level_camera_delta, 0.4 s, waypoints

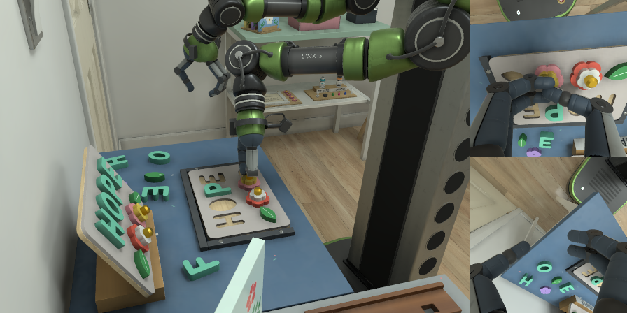R -85 388 1009, 0 100 0, 91 0 -42, 50, tips 0 -34 131, 12 33 132, -12 33 132. L 30 471 740, 0 100 0, 9 0 -100, 0, tips 0 1 124, 12 -1 127, -12 -2 128. Base. Camera 1268, 0 50 87, 100 0 0

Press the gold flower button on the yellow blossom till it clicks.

R500500500500500500501t500500499i500500500m500500500 L500492500500500500500t500495498i500506498m500505497 B500500500
